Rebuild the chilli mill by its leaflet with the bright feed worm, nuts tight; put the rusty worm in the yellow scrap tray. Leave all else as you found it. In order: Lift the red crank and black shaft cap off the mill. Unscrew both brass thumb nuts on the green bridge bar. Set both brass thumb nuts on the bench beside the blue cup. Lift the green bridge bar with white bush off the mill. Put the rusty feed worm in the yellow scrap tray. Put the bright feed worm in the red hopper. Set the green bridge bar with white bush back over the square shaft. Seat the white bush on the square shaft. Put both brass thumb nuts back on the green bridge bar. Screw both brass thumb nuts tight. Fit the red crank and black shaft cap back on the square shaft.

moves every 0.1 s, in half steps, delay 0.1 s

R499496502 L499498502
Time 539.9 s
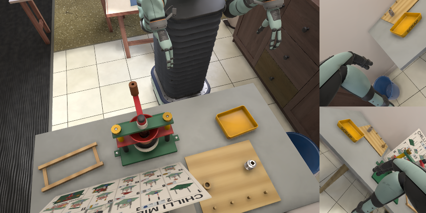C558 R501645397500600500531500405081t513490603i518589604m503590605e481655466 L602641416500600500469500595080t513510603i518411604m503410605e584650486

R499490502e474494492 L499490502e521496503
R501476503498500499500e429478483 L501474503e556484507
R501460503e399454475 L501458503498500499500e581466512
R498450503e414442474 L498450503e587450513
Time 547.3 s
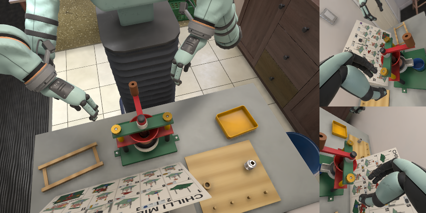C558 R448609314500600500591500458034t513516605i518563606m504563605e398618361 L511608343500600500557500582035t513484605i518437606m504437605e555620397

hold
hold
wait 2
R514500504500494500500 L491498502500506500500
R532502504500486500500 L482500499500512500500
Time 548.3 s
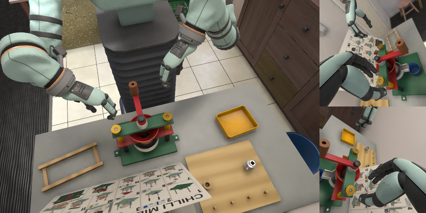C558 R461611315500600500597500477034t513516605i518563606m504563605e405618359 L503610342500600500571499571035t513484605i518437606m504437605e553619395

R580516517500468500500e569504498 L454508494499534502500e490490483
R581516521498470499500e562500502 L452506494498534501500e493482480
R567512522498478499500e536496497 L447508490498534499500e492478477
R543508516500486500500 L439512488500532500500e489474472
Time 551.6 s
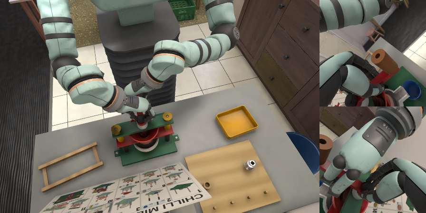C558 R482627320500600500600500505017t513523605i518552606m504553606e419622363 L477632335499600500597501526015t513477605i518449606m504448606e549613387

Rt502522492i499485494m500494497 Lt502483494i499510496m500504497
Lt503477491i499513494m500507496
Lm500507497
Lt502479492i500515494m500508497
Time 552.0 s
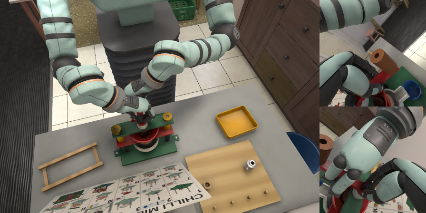C558 R482628320500600500600500505014t513525604i518551605m503552605e419622363 L477632335499600500597501526013t513474604i517449605m503448605e549613387

Rt501519493m501493497
hold
hold
Rt501516495i499488496m500495498
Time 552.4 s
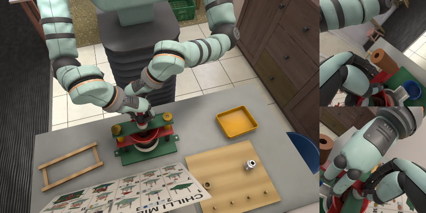C558 R482628320500600500600500505014t513525604i518551605m504552605e419622363 L477632335499600500597501526012t513474604i519450605m503449605e549613387

R499494502
R499492502
hold
Rt501517494
Rt501520493i499486494m500494497
Rt501522492i499484494m500493497
Rt502523492 L499494504
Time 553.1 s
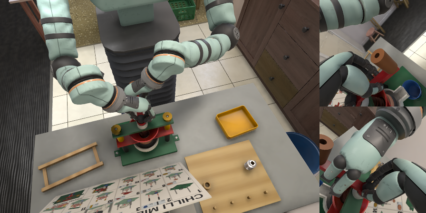C558 R482627320500600500600500505014t513525604i518551606m503552605e419622363 L477632335499600500597501526012t513474604i519450605m503449605e549613387

R499490502m501493497 L499490504
R499488502 L499488504
L501486504
R501490502 L501484502
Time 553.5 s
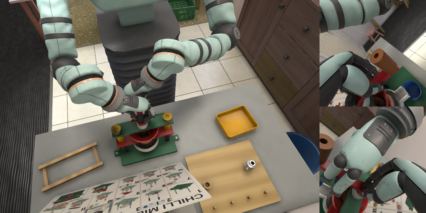C558 R481627320500600500600500505013t513526604i518551606m503552605e419621362 L477631335499600500597501526012t513474604i519450605m503449605e549612386

R501488502 L499484502
R499490502 L499486504
R499492502 L501486502
R499490502 L501488502
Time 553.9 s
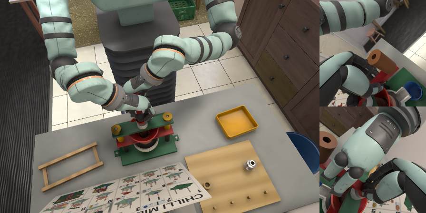C558 R482625320500600500600500505013t513526604i518550606m504552605e418621361 L477628335499600500597501526012t513474604i519450605m503449605e549611385

R499490502
R499486504 Lt503479492
R501480504
R501476502
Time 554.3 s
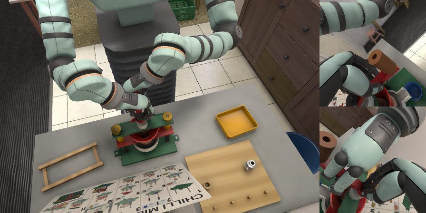C558 R481624320500600500600500505013t513526604i518550606m504552605e418620360 L477627335499600500597501526012t513474604i519450605m503449605e550610385

R499476502
R499482502
R499490502
Rt501522491i499484493m500492497
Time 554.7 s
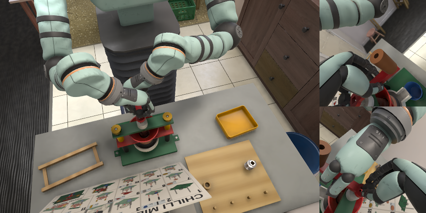C558 R481619320500600500600500505013t513526604i518550606m504552605e417617358 L477627335499600500597501526012t513474604i519450605m503449605e550610385

hold
hold
hold
hold
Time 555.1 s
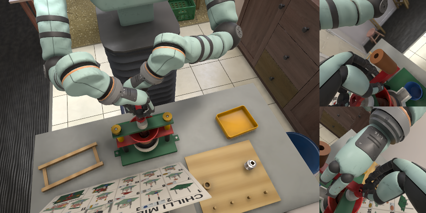C558 R481619320500600500600500505012t511526604i520549605m503553605e417617357 L477627335499600500597501526012t513474604i519450605m503449605e550610385

R501498502
hold
Rt505521492i497486494m501491496
hold
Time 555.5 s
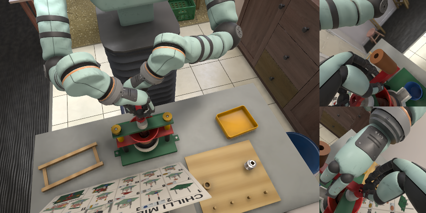C558 R482619320500600500600500505012t510526604i520549605m503553605e417617358 L477627335499600500597501526012t513474604i519450605m503449605e550610385

hold
R482500499500502500500t505521493i499487495m501492497 Lt503480493
R462502494498506499500t504520493e479508509 L499496502t503481493i497513495m501508497
R437506488498510499500t503519493i499487495m500493497e463510513 L499488502t503482494m501507497
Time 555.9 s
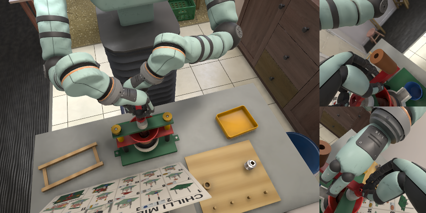C558 R480620319500600500600500505013t512526604i518550605m503552605e416617358 L477627335499600500597501526012t513474604i519450605m503449605e550610385

R418508482500512500500e449510513 L503478505
R406512479500512500500t502518494i499488495m500494497e444510516 L516478510i500512496m500505498
R406518481499514502500e446510523 L531486514t501483494i501511496
R414530488499518502500e456518534 L556494523t500483494
